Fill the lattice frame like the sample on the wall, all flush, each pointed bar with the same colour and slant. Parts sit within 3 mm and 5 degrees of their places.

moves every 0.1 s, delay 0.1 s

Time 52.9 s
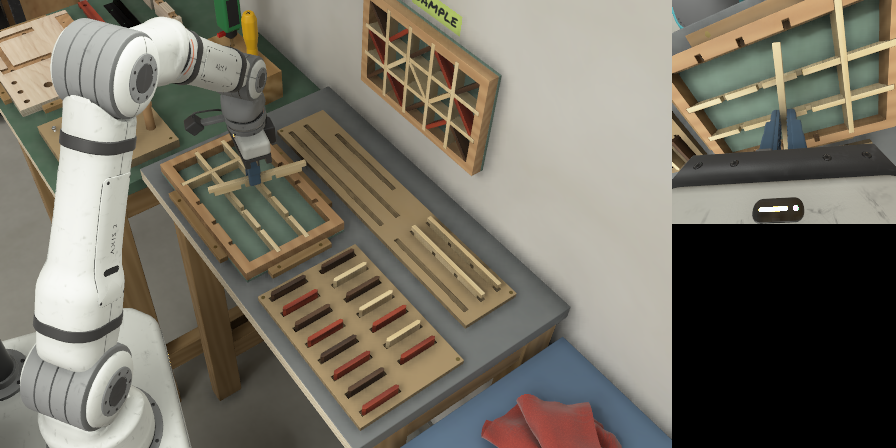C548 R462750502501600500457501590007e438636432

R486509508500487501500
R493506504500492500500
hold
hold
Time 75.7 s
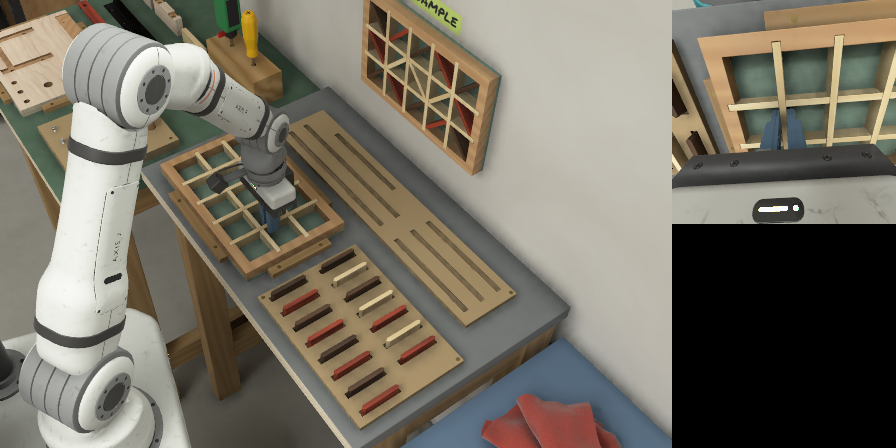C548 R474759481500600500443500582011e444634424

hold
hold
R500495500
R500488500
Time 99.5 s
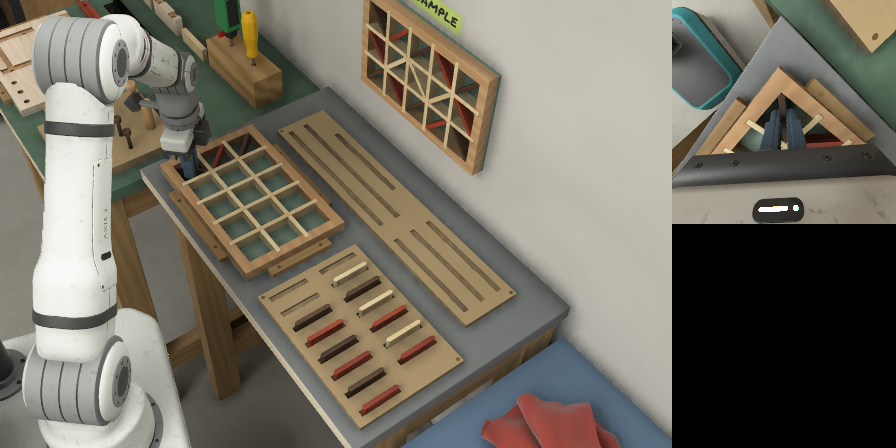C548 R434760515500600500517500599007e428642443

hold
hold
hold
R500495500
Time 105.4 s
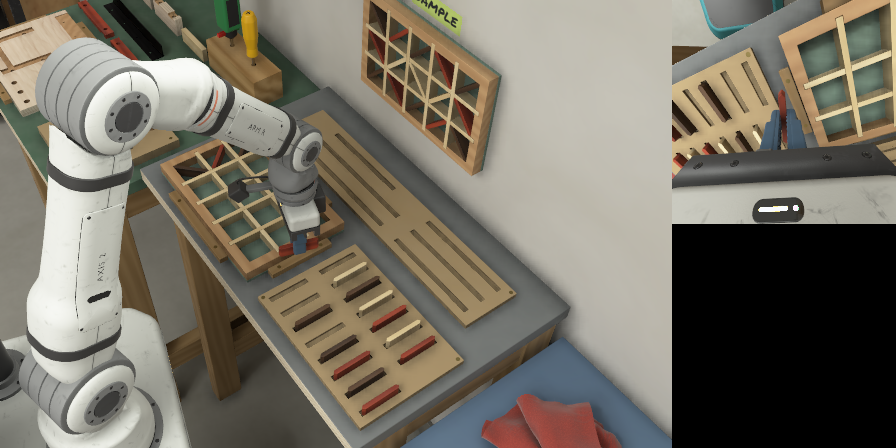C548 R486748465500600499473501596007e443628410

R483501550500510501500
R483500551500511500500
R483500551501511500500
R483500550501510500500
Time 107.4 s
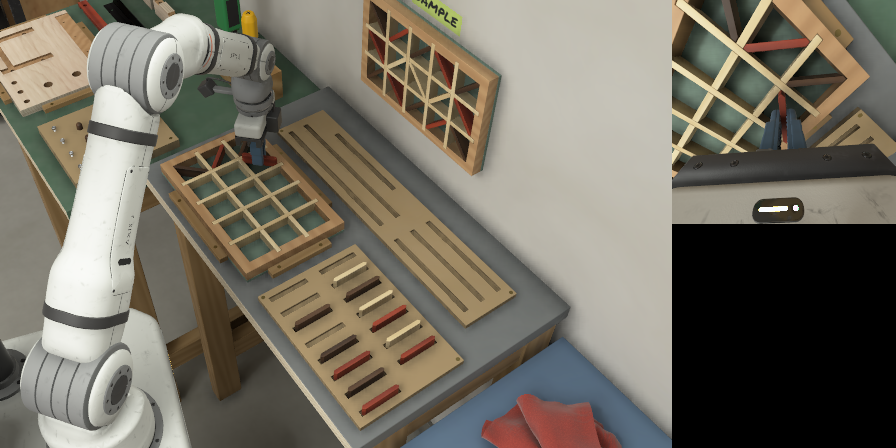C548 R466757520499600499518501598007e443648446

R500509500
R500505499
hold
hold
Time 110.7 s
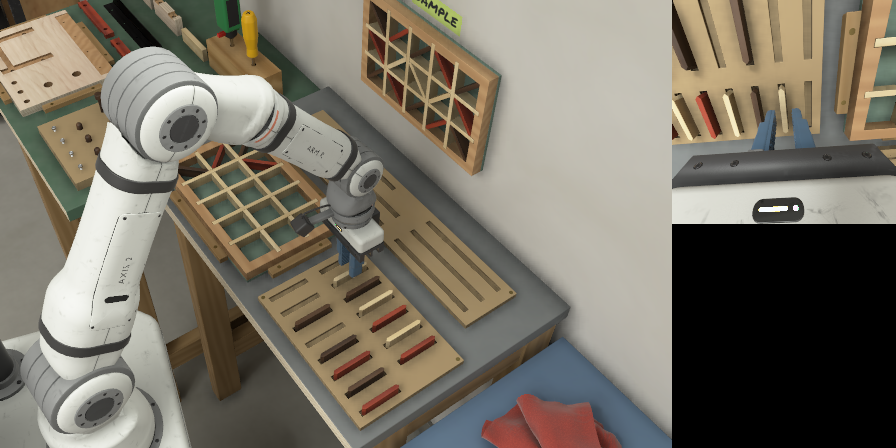C548 R510755455499600500443500582020e458633411

hold
hold
hold
R500508501
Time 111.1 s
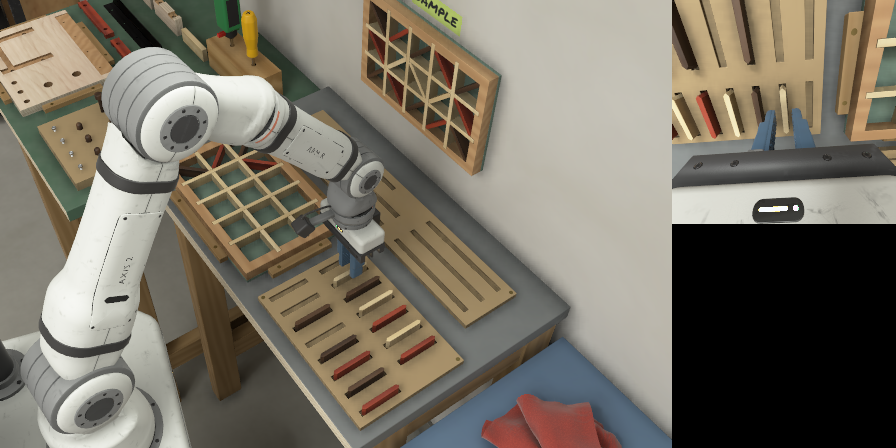C548 R510755455499600500443500582020e458633411

R499514501
R499514500
R500507500
R500503499
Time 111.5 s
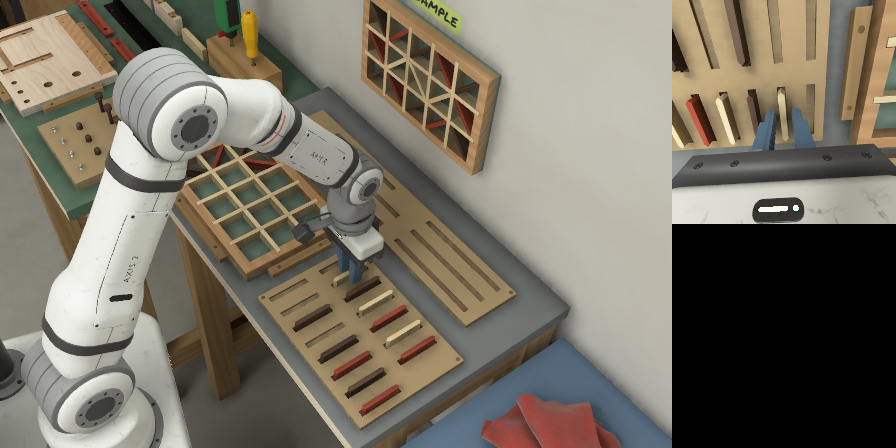C548 R509760455499600500443500582020e460634413

R500501500
hold
R500499500500500500480
hold
R500500500
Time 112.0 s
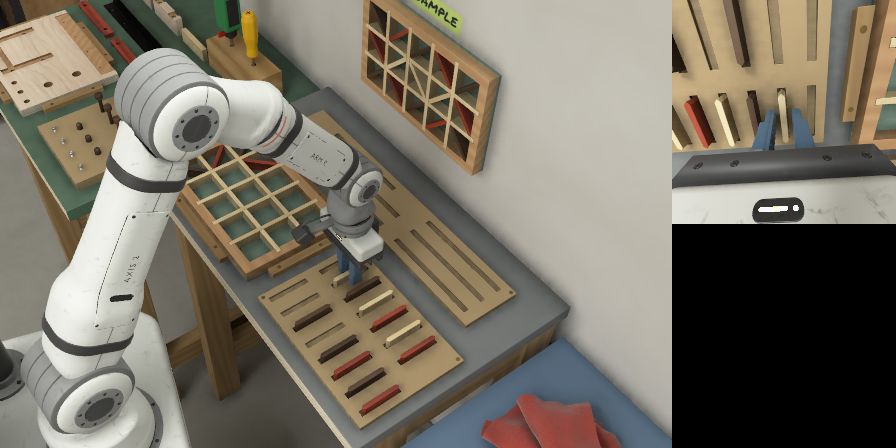C548 R510760455499600500443500582019e460635413

hold
hold
hold
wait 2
R500493500
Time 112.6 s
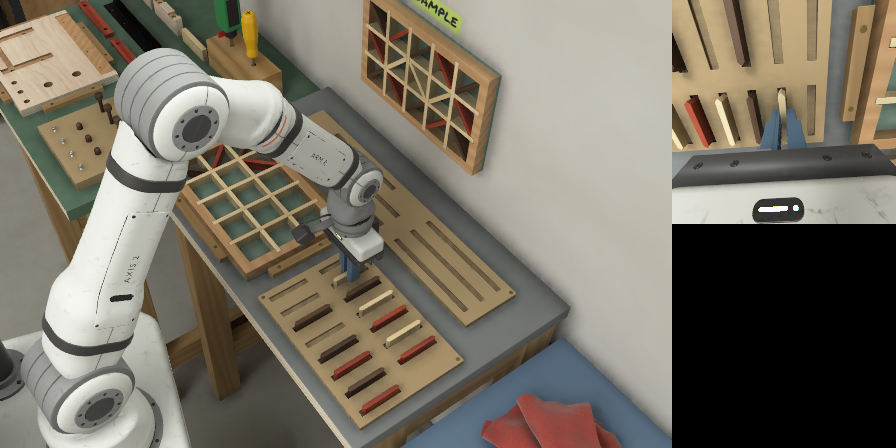C548 R510760455499600500443500582007e460635413

R499485501500501500500
R496477504500504500500
R491476509500507500500
R483481518500510500500
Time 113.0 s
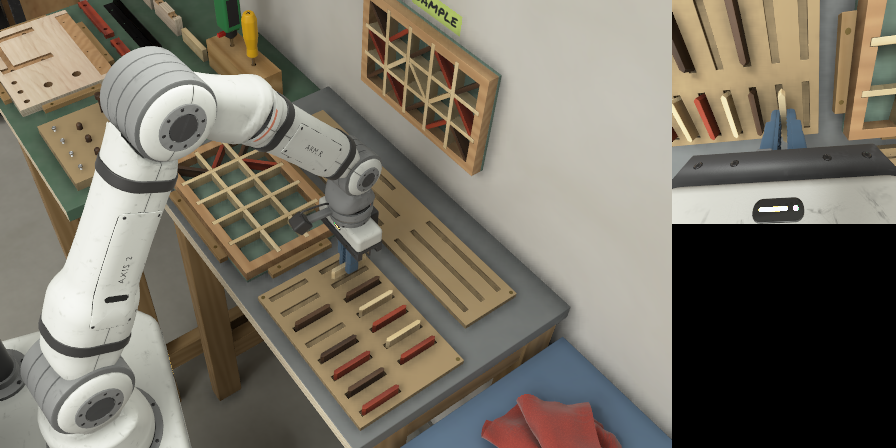C548 R508752456499600500447500585007e456632411

R476489526500512500500
R470495533500513500500
R466499537500513500500
R463500539500513500500
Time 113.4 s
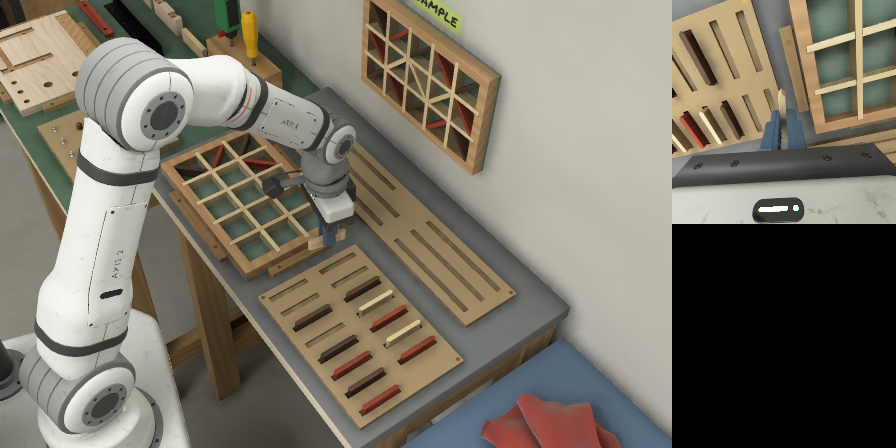C548 R496749469500600499463501593007e450631415

R462500539500513500500
R463500539501513501500
R463500539501513501500
R463500539501513500500
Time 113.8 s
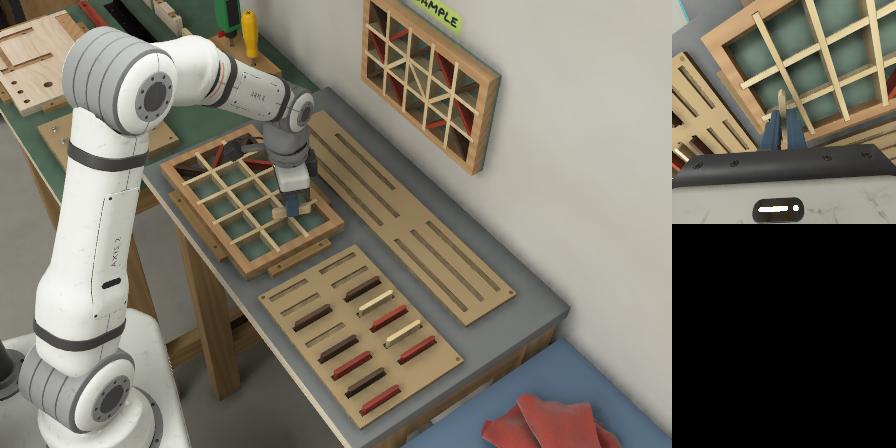C548 R480749485500600499481501598007e445633422

R463500540500512500500
R463501539500512501500
R464503538501513501500
R467505535501513500500
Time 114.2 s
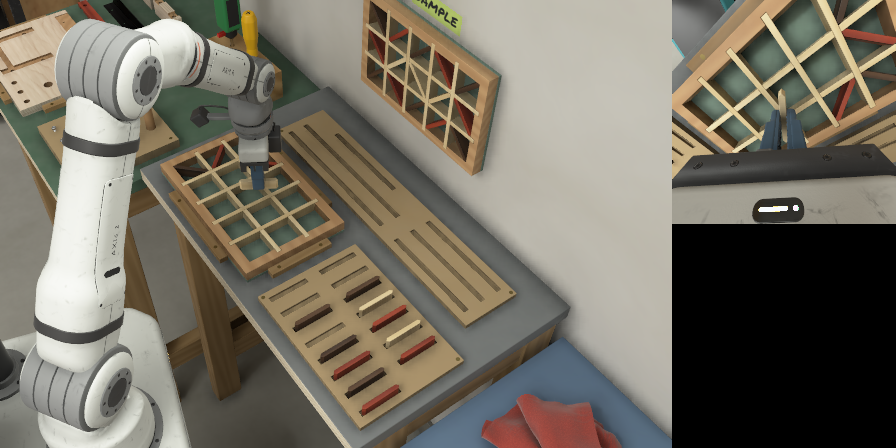C548 R464750501499600499500501600007e439636431

R472507530500513500500
R480509522500511500500
R487509514501509500500
R494505506501506500500
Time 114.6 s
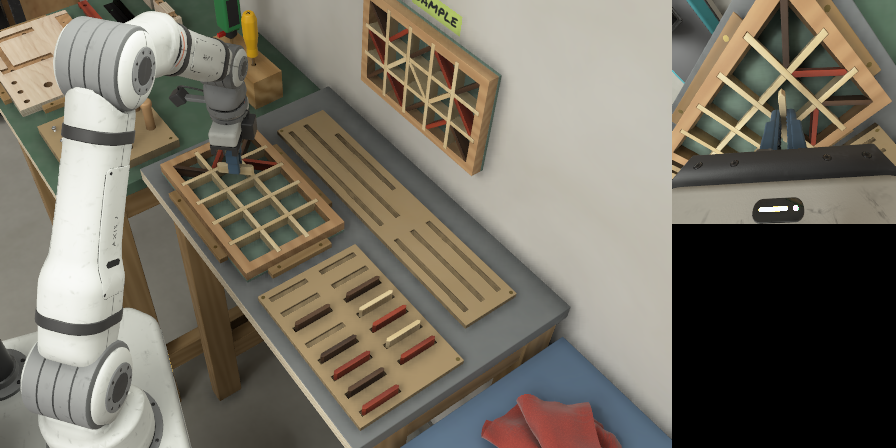C548 R455753511500600499516501599007e436640438

hold
R500500500
hold
hold
R500503500
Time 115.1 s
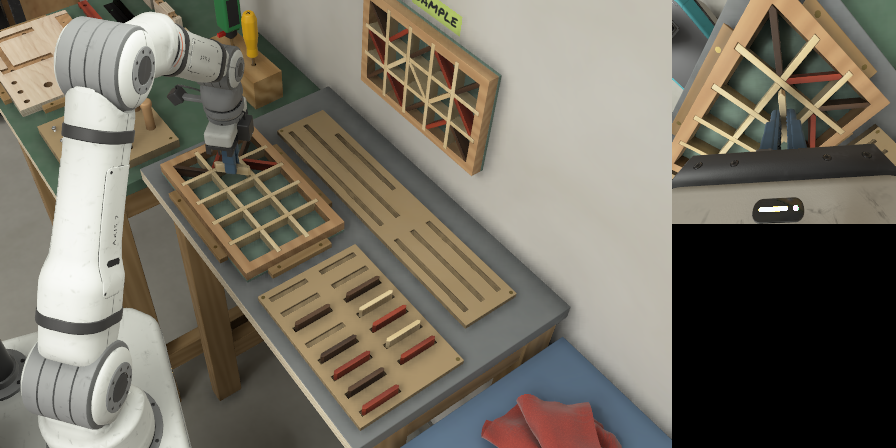C548 R455753511500600500518500598007e436640439

R500507500
R500511500
R500512499
R500511499
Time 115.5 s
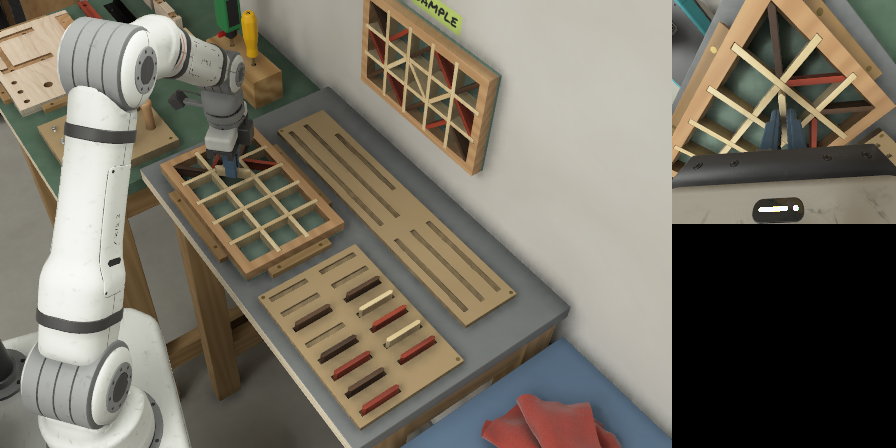C548 R455757511500600500518500598007e437641440

R500508500
R500505500
hold
hold
R500501500500500500513
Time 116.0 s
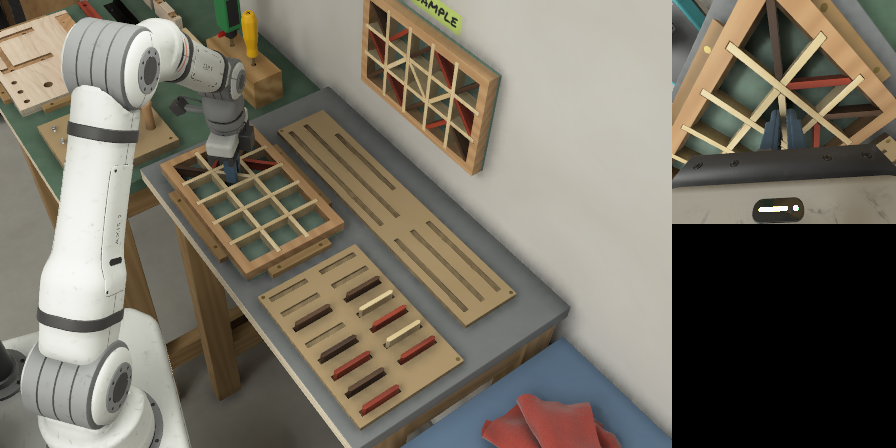C548 R455759511500600500518500598007e437642442

hold
hold
hold
hold
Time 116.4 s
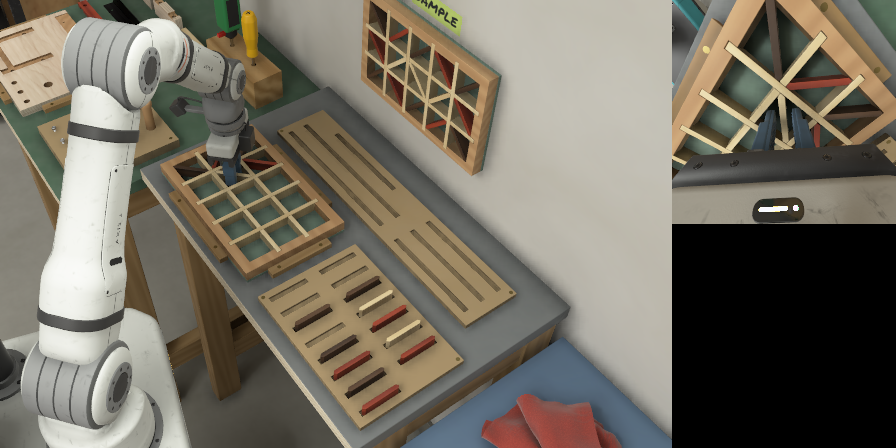C548 R455760512500600500518500598020e437643442

hold
R500495499
R500488499
R502481497500498500500
R506477494500495500500
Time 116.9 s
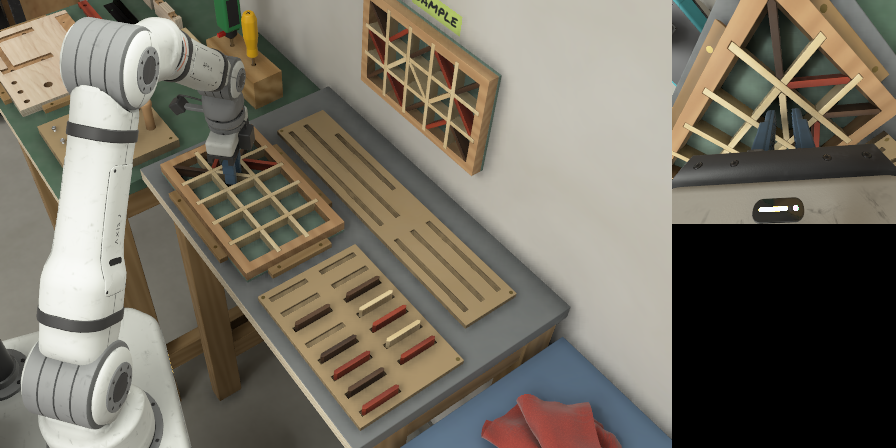C548 R455757511500600500518500598020e437641439

R513480486500493500500
R521487477500491500500
R527494468499490500500
R533498462499490500500
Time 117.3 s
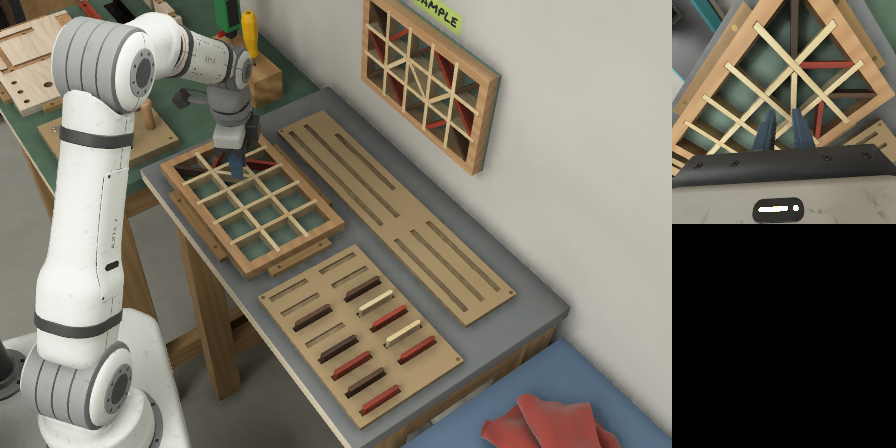C548 R461750504500600500507500600020e439636432

R536499459500490500500
R537500457500489500500
R537500457500489500500
R537500458500490500500
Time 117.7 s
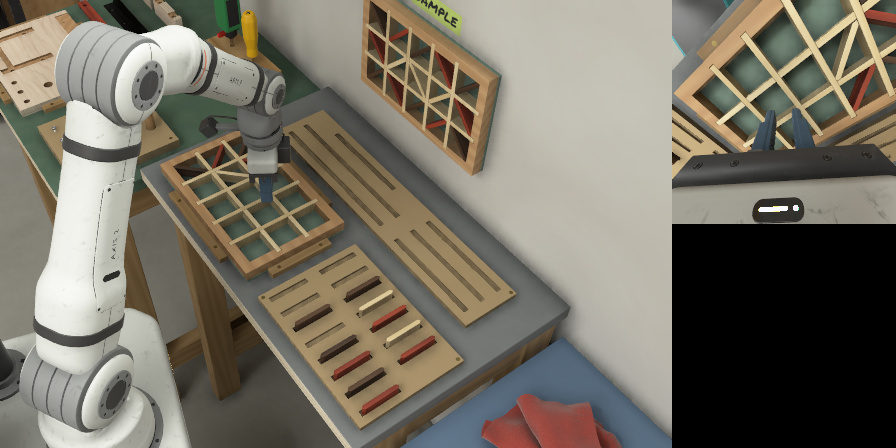C548 R476750487499600500491500600020e444632422

R537500458499490499500
R538499458499490499500
R537500457499489500500
R537500457500489500500
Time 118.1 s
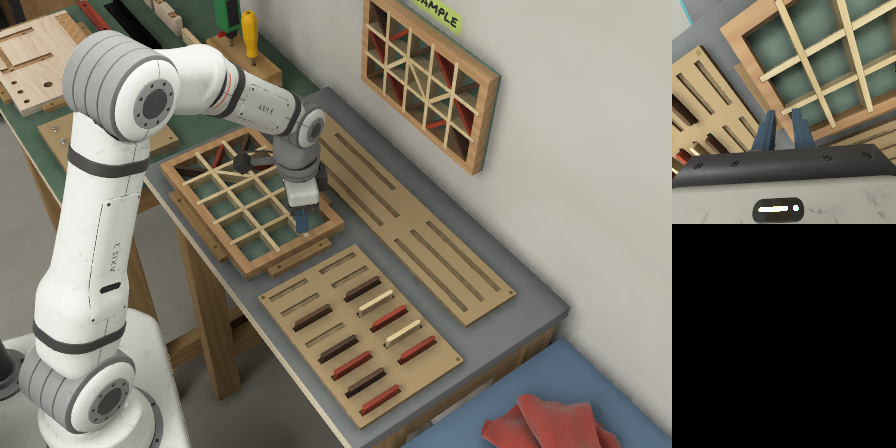C548 R492750470499600500477500597020e449630414

R537500458500490500500
R537499458499490499500
R537501458499490499500
R537502458499489500500
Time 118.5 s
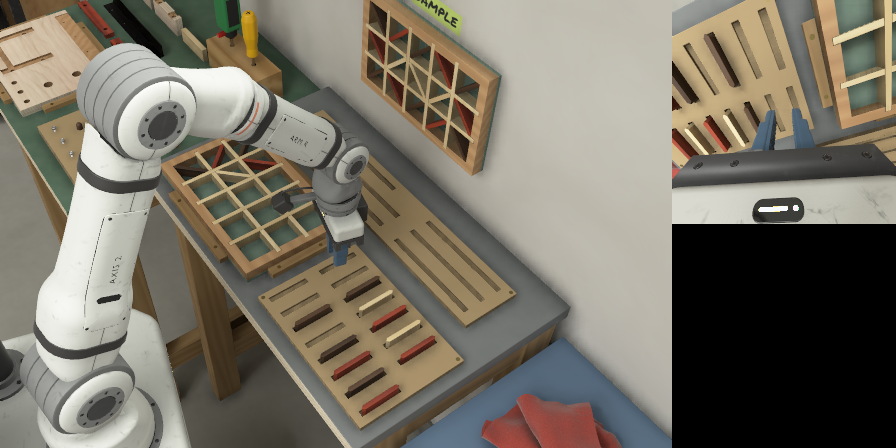C548 R508750452499600500462500593020e455630407

R535505460500489500500
R531507465500490500500
R524510473499491499500
R517511481499491499500
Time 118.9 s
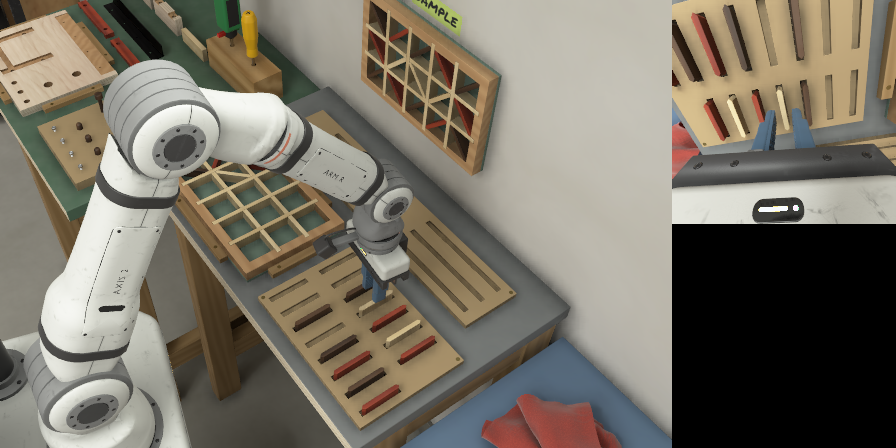C548 R522752437499600501449499586020e462632403

R510508489500494500500
R504504496500497500500
hold
hold
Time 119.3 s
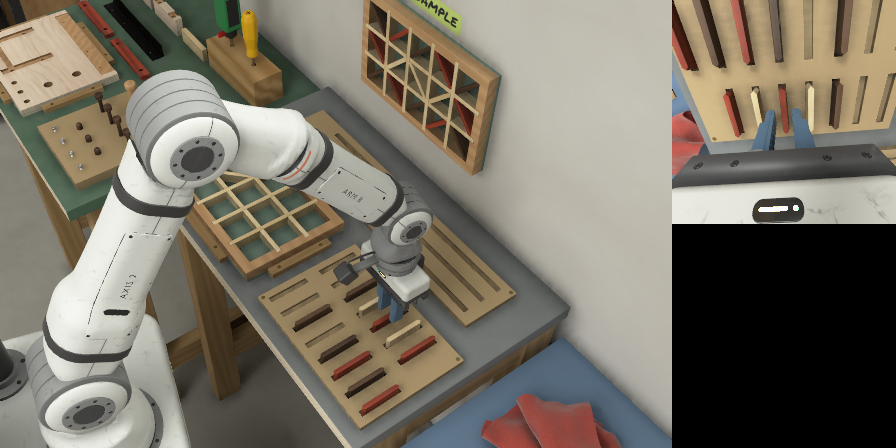C548 R525755433499600500443499582020e465633402

hold
R500507500
R499514500
R500514500
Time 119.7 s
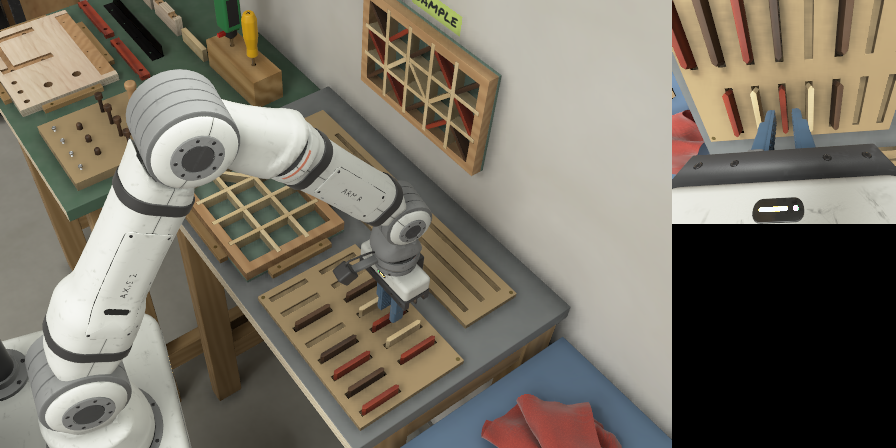C548 R525757433499600500443500582020e466634403

R500508500
R500503500
hold
hold
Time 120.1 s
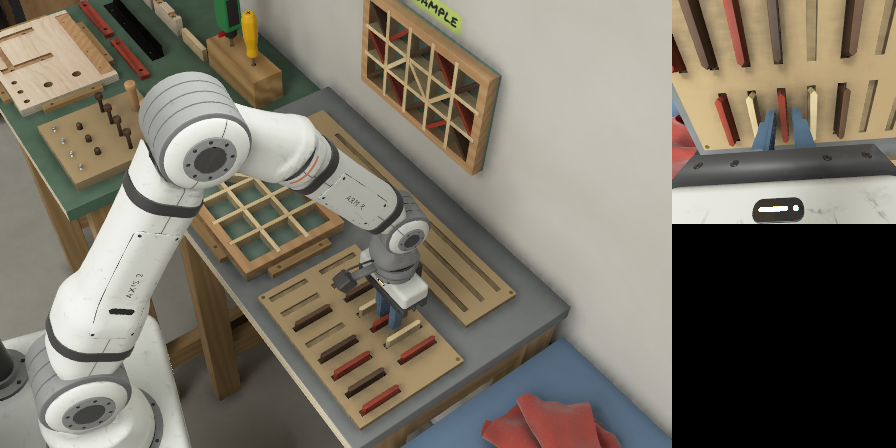C548 R525760433499600500443500582020e467635404

R500499500500500500480
hold
hold
R500500500
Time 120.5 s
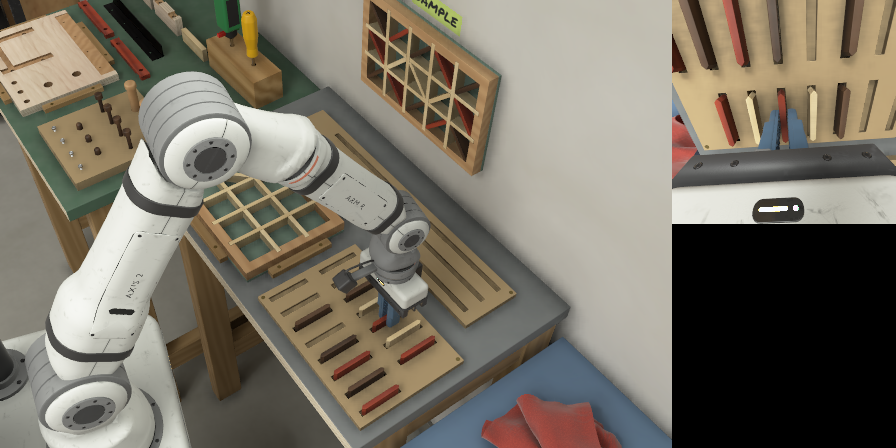C548 R525760433499600500443500582008e467635404

hold
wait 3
R500493500
R499485501500499500500
R495476504500497500500
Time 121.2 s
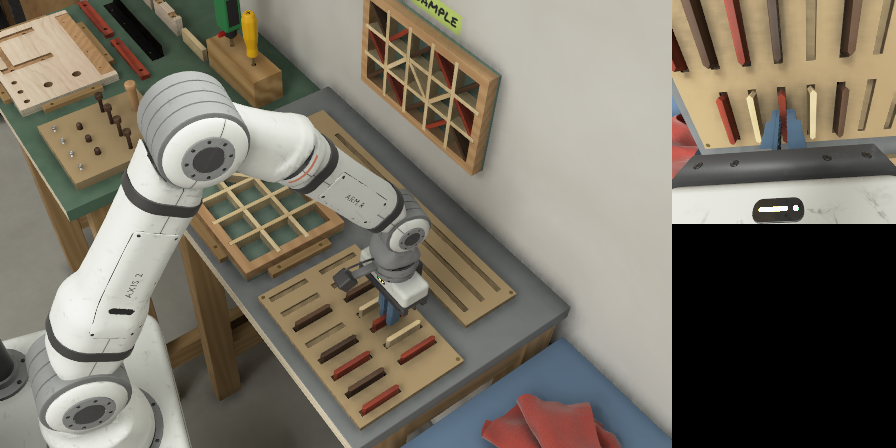C548 R525758433499600500443500582007e467635404

R489473509500494500500
R480478517500492500500
R472488524500490500500
R464495531500490500500
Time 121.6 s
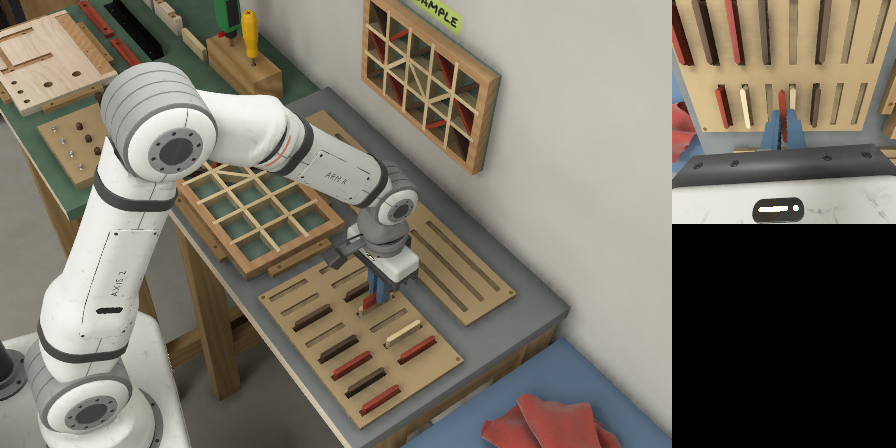C548 R519749438499600500435500576007e459631402

R459498536500490501500
R457500538500489501500
R457500538500489501500
R456500538501490500500
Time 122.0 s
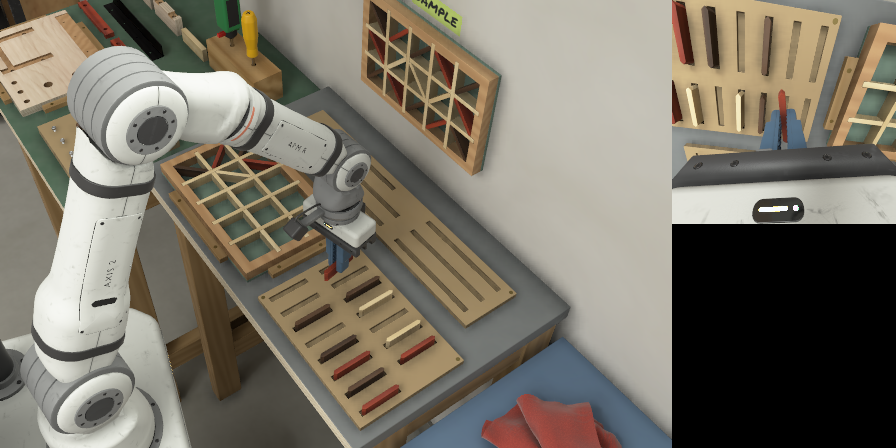C548 R500748455499600499423500564007e449628407

R456500538501490500500
R456500538501489501500
R457500538500489501500
R456500538500490501500
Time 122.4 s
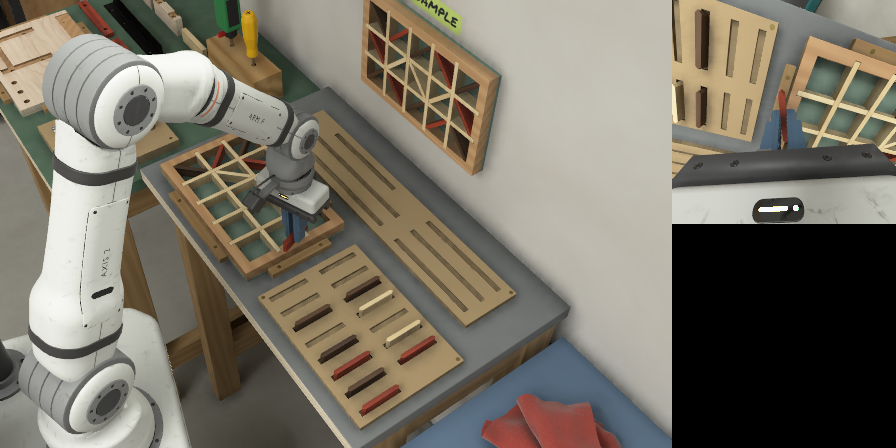C548 R484748468499600499415500553007e444628411

R456500538501490500500
R457500538501490500500
R457500538500490501500
R457502538500490501500
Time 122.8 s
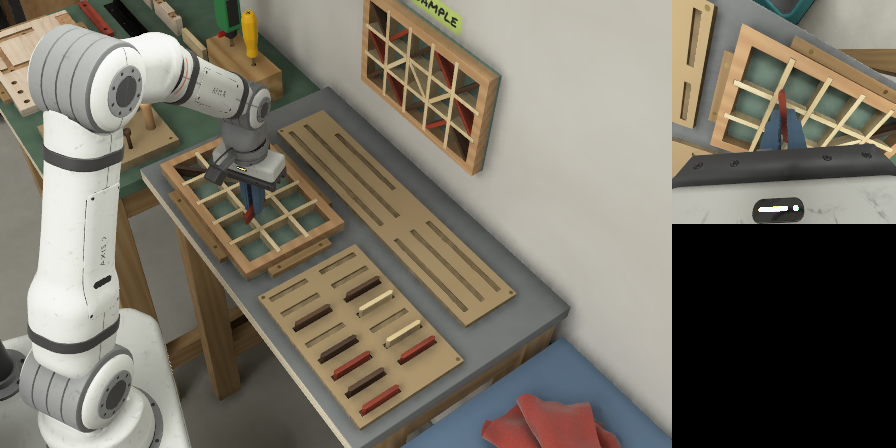C548 R466748483500600499409500541007e438629418

R457504538501489501500
R461506534501489500500
R467509529500490500500
R477511521500491501500
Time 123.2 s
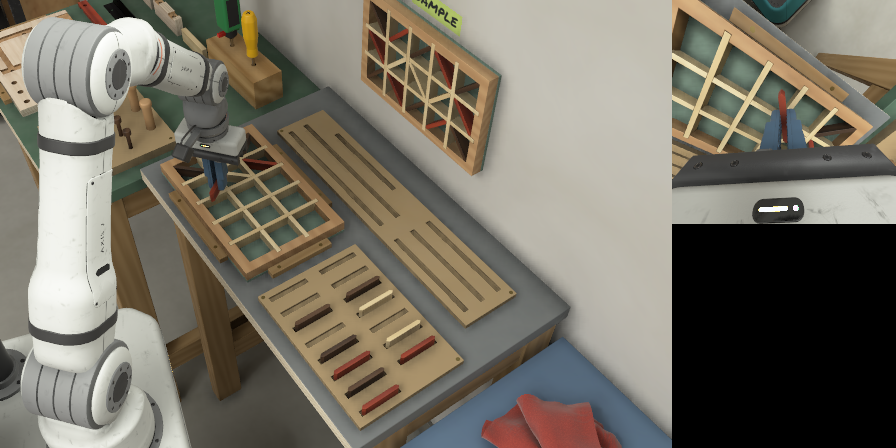C548 R447750499500600499403500524007e432634429

R485510514501493501500
R493506507501496500500
hold
hold
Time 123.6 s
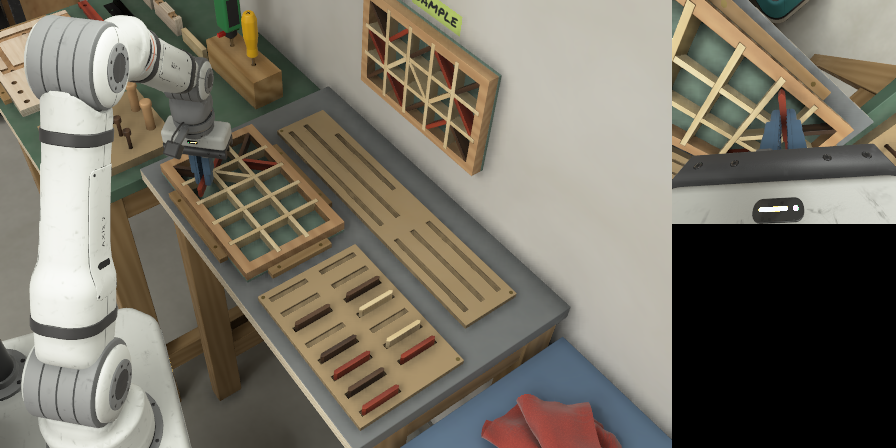C548 R443753503500600500402500518007e431635433

hold
R500504499
R500508499
R500511499
R500512499
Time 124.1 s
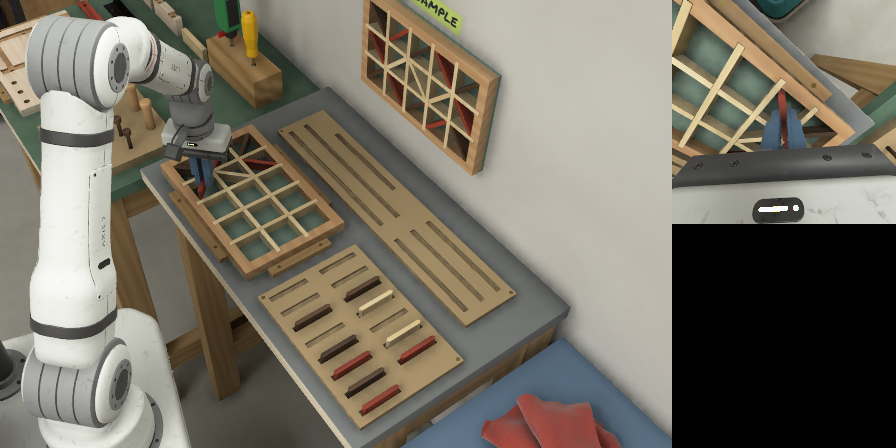C548 R443755503500600500402500518007e431636433

R500511500
R500509500
R500505500
hold
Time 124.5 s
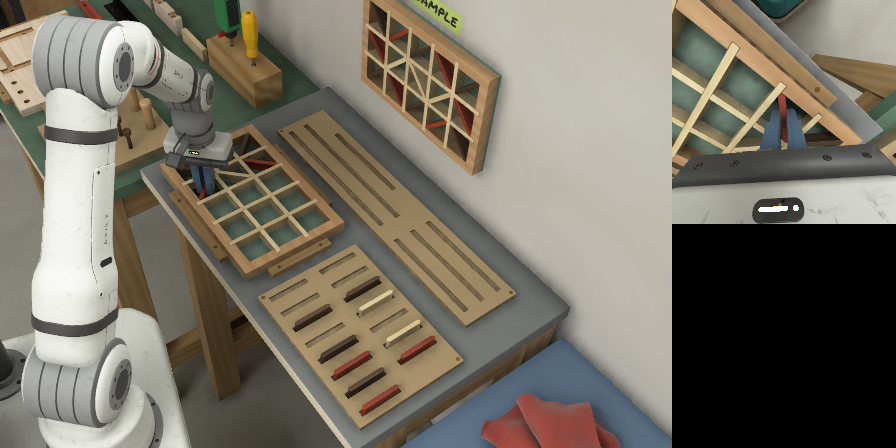C548 R443760503500600500402500518007e431638436

hold
R500501500500500500513
hold
hold
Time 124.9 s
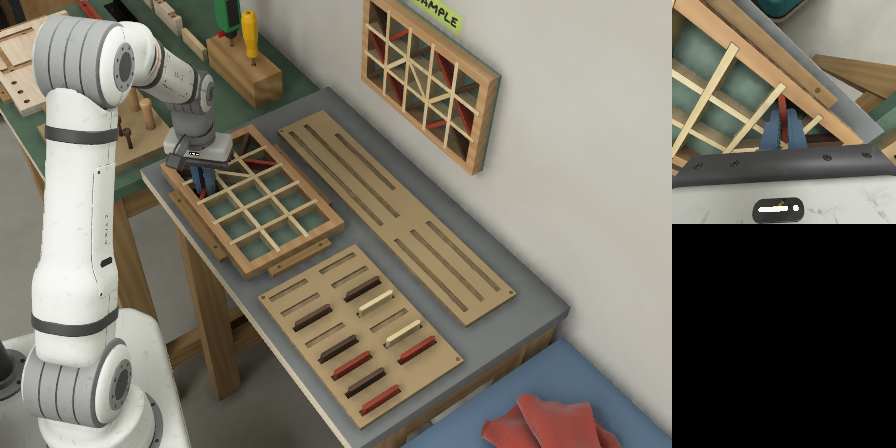C548 R443760503500600500402500518017e431638436

hold
R500495500
R500488500
R503481498500501500500
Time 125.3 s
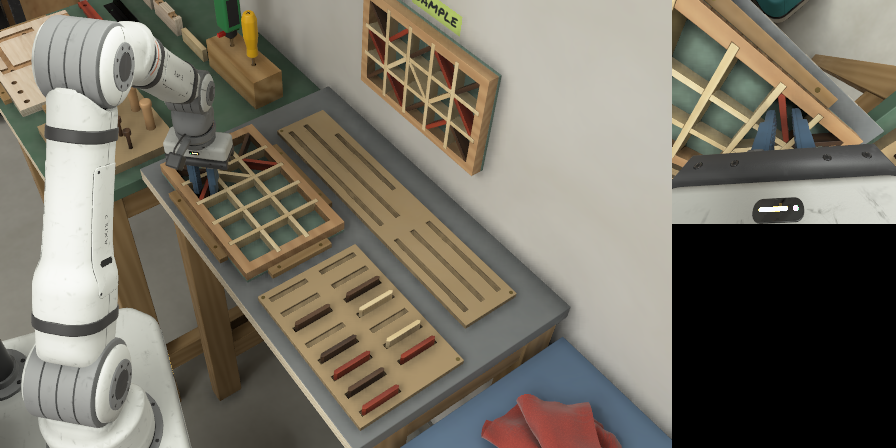C548 R443758503500600500402500518020e431637435

R507478494500505500500
R515481489500508500500
R523488482500510500500
R532494475500511500500
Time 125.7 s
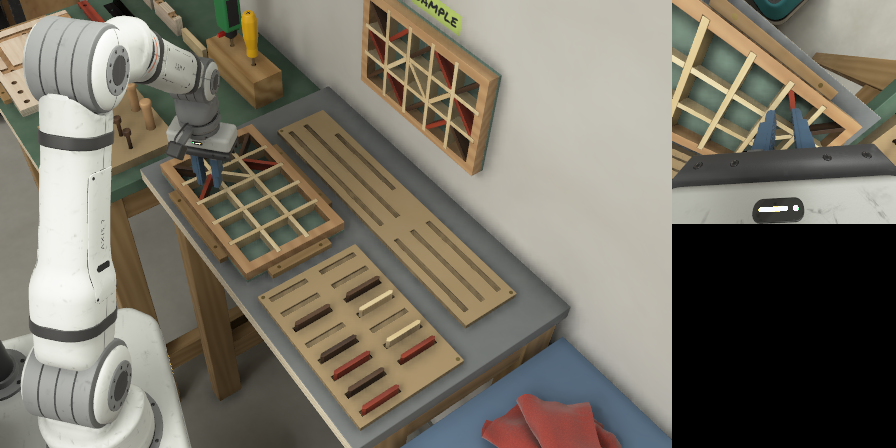C548 R449751498500600500404500527020e432633428

R538498469500512500500
R542500466500512500500
R543500466500511500500
R543500466499511500500
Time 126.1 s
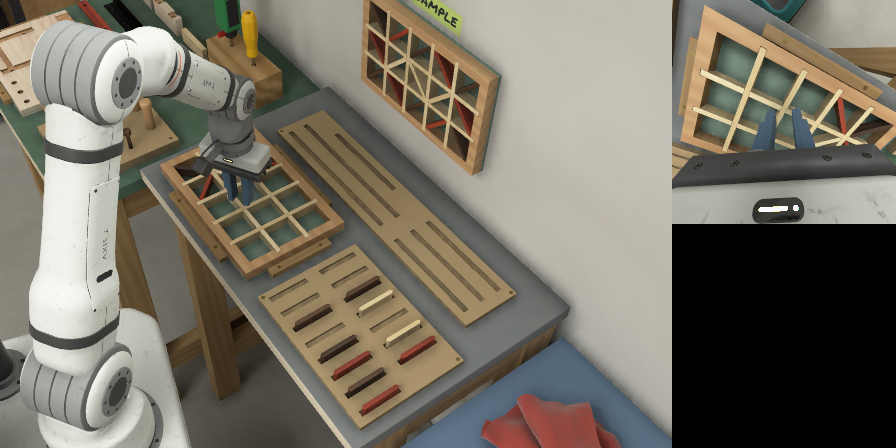C548 R466750485499600500410499543020e438631421

R542499466499511500500
R543499467499512499500
R543500466500512499500
R543501466500511499500
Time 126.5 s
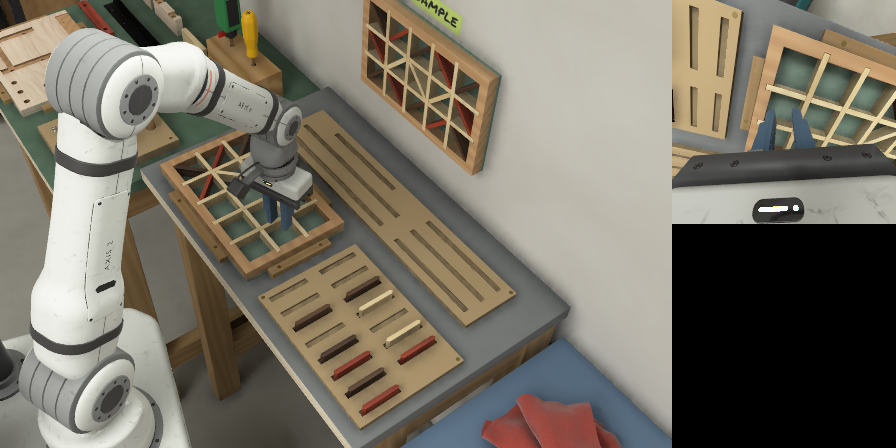C548 R481750473499600500417499556020e443630416

R542500466500511500500
R543500467499512500500
R543502467499512499500
R540505469499511499500
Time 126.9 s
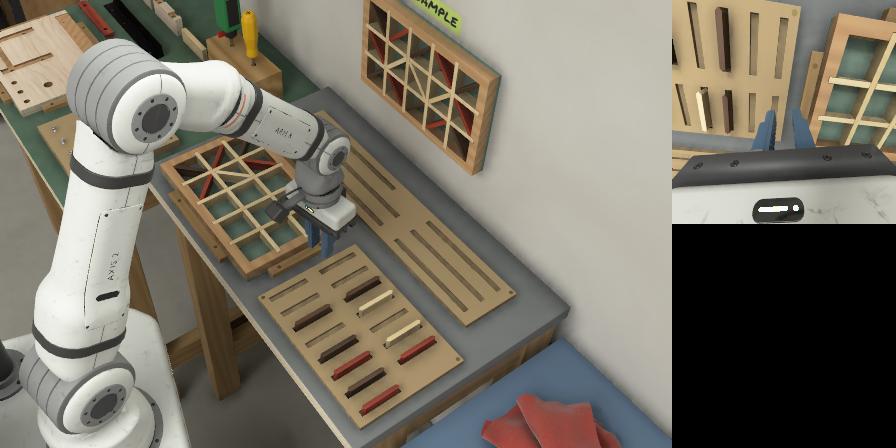C548 R499750459499600500428499569020e450630411

R535507472500511500500
R528508478500511500500
R519509485499510499500
R511508492499506499500
